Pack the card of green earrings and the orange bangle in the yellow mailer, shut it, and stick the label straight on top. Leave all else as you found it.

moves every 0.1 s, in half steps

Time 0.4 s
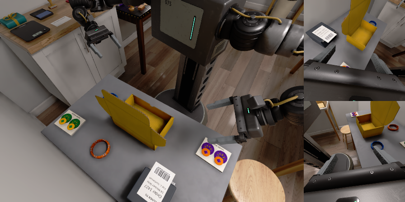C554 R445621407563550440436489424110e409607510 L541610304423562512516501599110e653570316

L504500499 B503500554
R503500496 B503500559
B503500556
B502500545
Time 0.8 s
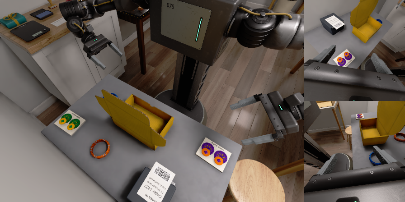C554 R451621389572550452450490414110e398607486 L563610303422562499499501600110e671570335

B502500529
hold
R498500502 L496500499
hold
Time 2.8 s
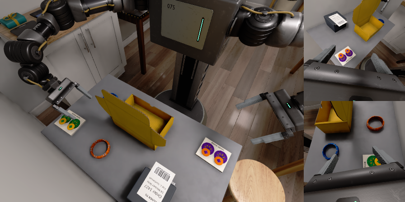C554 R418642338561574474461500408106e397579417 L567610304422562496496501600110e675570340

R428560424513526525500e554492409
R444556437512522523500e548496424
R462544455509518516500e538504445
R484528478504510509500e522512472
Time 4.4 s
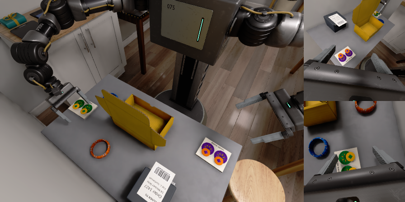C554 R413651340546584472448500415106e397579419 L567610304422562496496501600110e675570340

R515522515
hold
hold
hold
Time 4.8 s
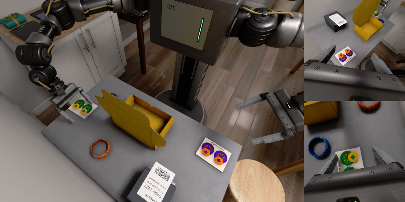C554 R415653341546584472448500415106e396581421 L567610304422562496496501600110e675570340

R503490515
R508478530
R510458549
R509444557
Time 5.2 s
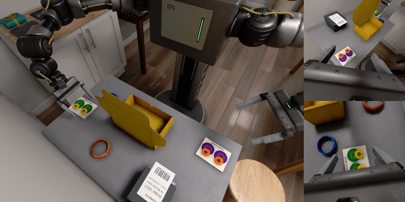C554 R416647348546584472448500415106e393579427 L567610304422562496496501600110e675570340

R488444528500502500500
R471462490
R484512470
R507558475
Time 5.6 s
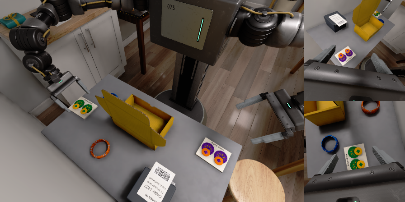C554 R414644347546584472447500415106e393575429 L567610303422562496496501600110e675570340

R522570492
R522550503498502500500
R513524505
hold
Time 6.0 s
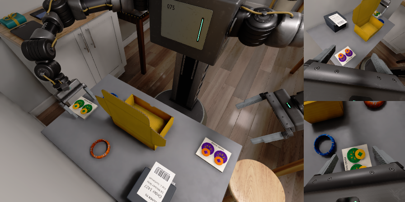C554 R417653347546584471447500415106e393582428 L567610304422562496496501600110e675570340

hold
hold
hold
R500508502500500500494
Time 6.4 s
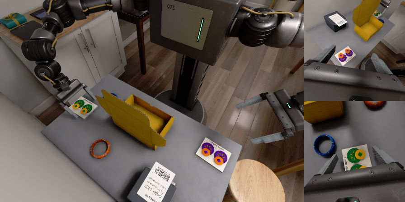C554 R417653347546584471447500415106e393582428 L567610304422562496496501600110e675570340

R500518500502500500500
R500526500
R500524498500498500495
R500516500
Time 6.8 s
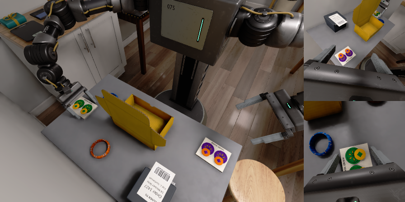C554 R417657347546584471447500415095e393584427 L567610304422562496496501600110e675570340

R500506502500500500500
hold
R500500500500500500494
hold
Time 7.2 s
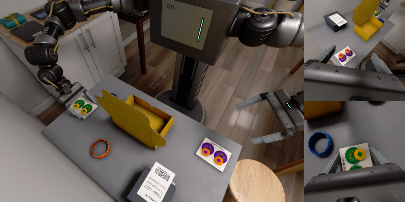C554 R417658347546584471447500415089e394585427 L567610304422562496496501600110e675570340

R500500500500500500494
hold
R500496500
R500476500500504500500
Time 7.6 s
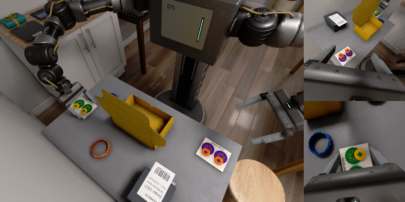C554 R417657347546584471447500415087e394585427 L567610304422562496496501600110e675570340

R504454501500512500494
R516436503500524500500
R529430508500534500500
R543434511500540500500
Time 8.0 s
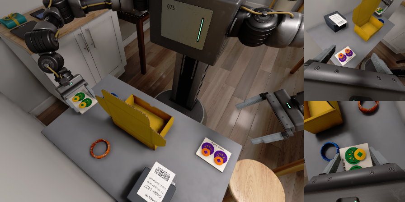C554 R421645348540584464432500426087e392581434 L567610304422562496496501600110e675570340

R556444514500540500500
R567454514500540498500
R571462513500542498500
R573470511500542498500
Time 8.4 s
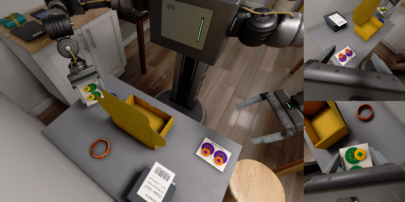C554 R432637350530584455416500445087e390579439 L567610304422562496496501600110e675570340

R576474508500542500500
R577478502500540500500
R578482496502540500500
R580486490502542498500e542450394
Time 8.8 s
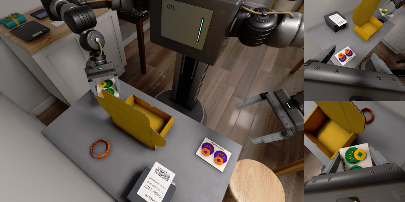C554 R450632350514584448403500475087e393575428 L567610304422562496496501600110e675570340

R579488484500542500500e559424382
R576492477500542500500e584404372
R574496468500542500500e606394371
R570500459502544500500e628396375
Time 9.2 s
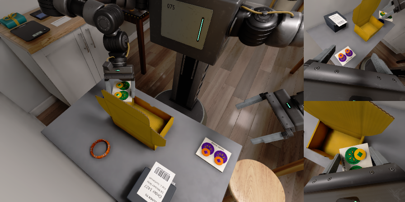C554 R465631344498584446400500503087e408558403 L567610304422562496496501600110e675570340

R564502450502542500500e638406394
R553506442500542500500e641422413
R544510436500542500500e630452427
R537516432500544498500e617478437
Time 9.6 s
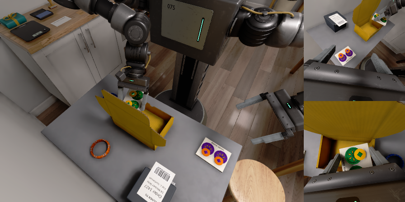C554 R475632332482584449405500533087e435543384 L567610304422562496496501600110e675570340

R531522431500542500500e612496444
R521526439498534500500e591506458
R516526452498526500500
R507516475500514500500
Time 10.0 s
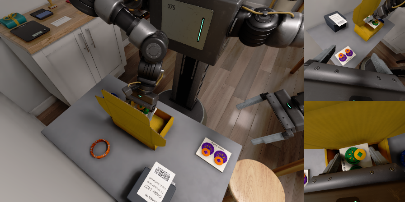C554 R479637321471584454415500553087e453543374 L567610303422562496496501600110e675570340

R502506492500506500500
hold
hold
hold
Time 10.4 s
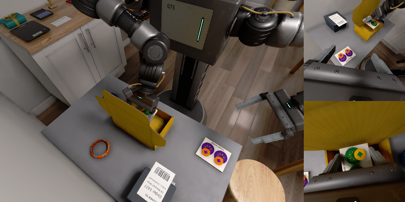C554 R479638320471584455416500554087e455544373 L567610304422562496496501600110e675570340

R500522502
R498546502
R498574502
R500584502
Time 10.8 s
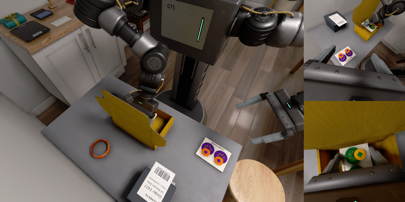C554 R479648320471584455416500554087e455551371 L567610304422562496496501600110e675570340

R502572502
R500546500
R500522502
R500508502500500500516
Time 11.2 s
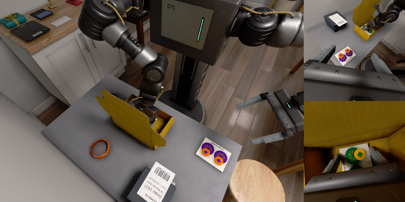C554 R479657320471584455416500554087e455559368 L567610304422562496496501600110e675570340

hold
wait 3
R500500500
hold
hold
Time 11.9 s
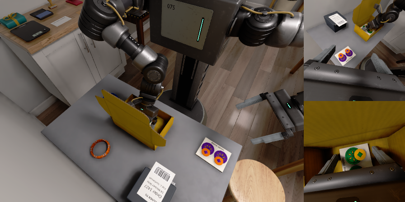C554 R479657321471584455416500554103e455560368 L567610304422562496496501600110e675570340

R500478500
R499454504500500500497
R498426520498496500500e490436520
R494414540500492500500e481420531
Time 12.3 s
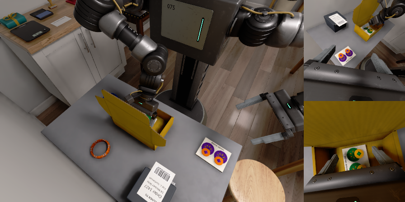C554 R479647323472584453415500552100e454553370 L567610303422562496496501600110e675570340

R485408554500482500500
R473410560500472500500
R464408554500466500500
R458408544500464500500
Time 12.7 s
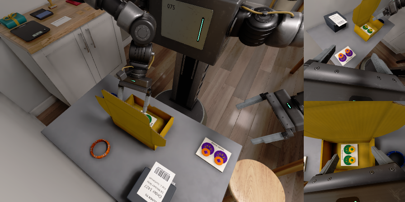C554 R474628334481584449406500535100e442537382 L567610304422562496496501600110e675570340

R454404535500464500500
R450404526498464500500
R444402515498464500500e401470620
R440404506500464500500e412482619
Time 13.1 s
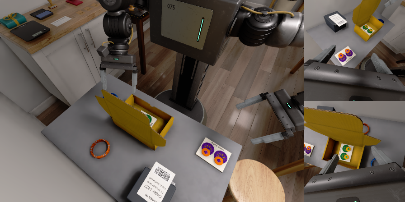C554 R463609339494583445401500511100e422528404 L567610304422562496496501600110e675570340

R438406495500462500500e426494609
R435412487500462500500e440504592
R432420476498464500500e455508570
R428430463498464500500e470510545
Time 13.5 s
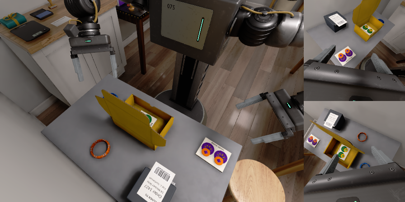C554 R450591336509583445401501485100e410528424 L567610304422562496496501600110e675570340

R425454446498464500500
R428482432498464500500
R442524425498464500500
R461558424498464502500
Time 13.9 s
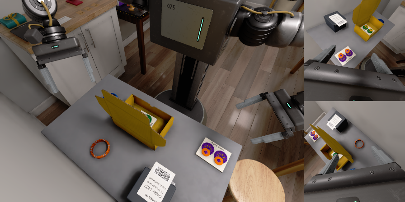C554 R437590323523582448408501461100e408533422 L567610304422562496496501600110e675570340

R479584432498464502500
R492596441498464502500
R502604451498466502500
R509606459498468500500
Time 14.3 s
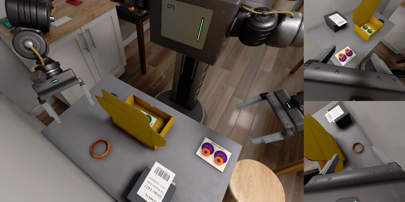C554 R435609311535582455420500439100e409545409 L567610304422562496496501600110e675570340

R514606464500474500500
R517608467500478500500
R521608470498486502500
R520608472498492502500
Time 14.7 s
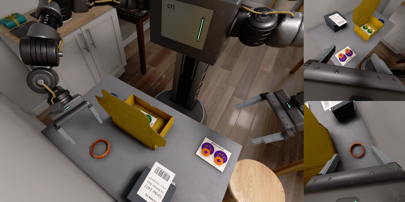C554 R438628305540582460429500429100e412558397 L567610304422562496496501600110e675570340

R520608473498496500500
R517600475500498500500
R516582481500498500500
R513558486
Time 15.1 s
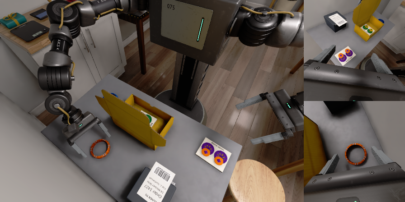C554 R442649300542582461431500427100e417571390 L567610304422562496496501600110e675570340

R506530493
hold
R498498500
hold
hold
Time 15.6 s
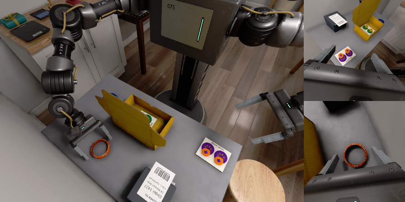C554 R442652299542582460431500427100e418574389 L567610304422562496496501600110e675570340

R500508500500500500494
R500518502
R500526502502502500500
R498524502502502500494
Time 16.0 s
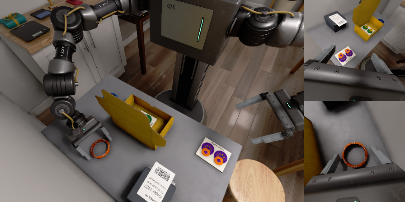C554 R442656299541582460431500428088e418576388 L567610304422562496496501600110e675570340

R500514500
R500504500
hold
R500500502500500500494
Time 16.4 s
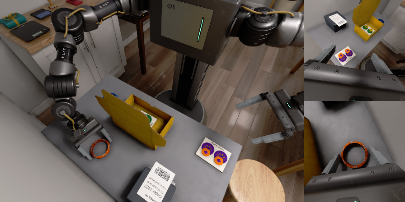C554 R442657299541582461431500428088e418577388 L567610304422562496496501600110e675570340

hold
R500500500500500500494
hold
R500500500500500500494
hold
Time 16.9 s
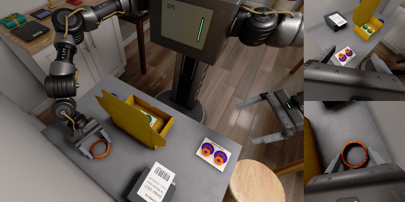C554 R442657299541582461431500428078e419577388 L567610304422562496496501600110e675570340

R500488500
R500464502
R497432504
R492404509
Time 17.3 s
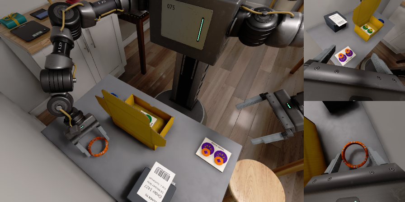C554 R442648300541582460431500428078e417573389 L567610304422562496496501600110e675570340

R487386516
R480382527500504500500
R476386538500512500500e471420553
R474392546500524498500e463424570
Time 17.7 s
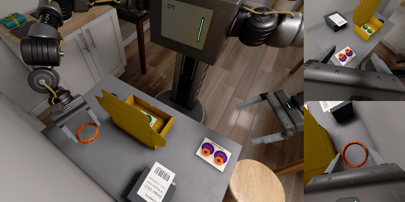C554 R438625305538582458426500432078e413557397 L567610304422562496496501600110e675570340

R476398556500532498500
R480404567500538500500
R488412579500540500500
R500424588500540500500
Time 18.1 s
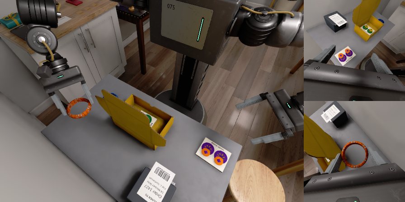C554 R435607320526582449411500454078e405545415 L567610304422562496496501600110e675570340

R518440592502540500500
R540458594502542500500
R562482586502540500500e507458536
R579508574502540500500e522456501
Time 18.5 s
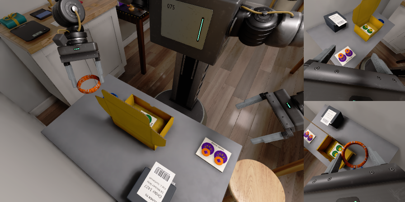C554 R444599338510582443402499481078e403537428 L567610304422562496496501600110e675570340

R591532552502542500500e544456454
R595552526500542500500e570460408
R593568503500542498500e595468377
R585574483502542498500
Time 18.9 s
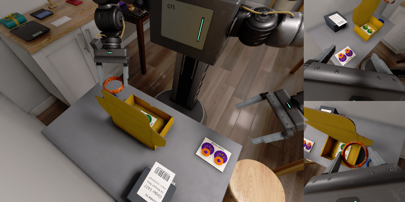C554 R462610342494582443401500510078e415529413 L567610304422562496496501600110e675570340

R578582467502542500500
R567582455500542500500
R558582445498542500500
R548584438498542500500
